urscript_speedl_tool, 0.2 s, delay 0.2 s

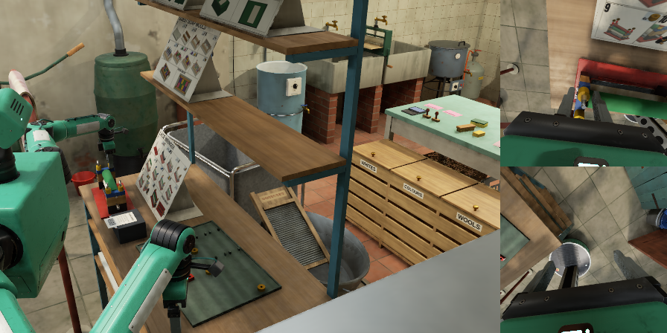R -159 771 812, 0 100 0, 5 0 -100, 110. L -654 963 2004, 0 100 0, 43 0 -90, 33. Base. Camera 1957, 0 44 90, 100 0 0

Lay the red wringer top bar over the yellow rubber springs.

speedl(in_tool([0.000, 0.000, 0.000, 0.00, 0.00, 0.00]), a=5) # right
rq_move(0) # right
speedl(in_tool([0.005, 0.086, -0.178, 0.00, 0.00, 0.19]), a=5) # left
rq_move(180) # left
set_base([0.000, 0.000, 0.00])
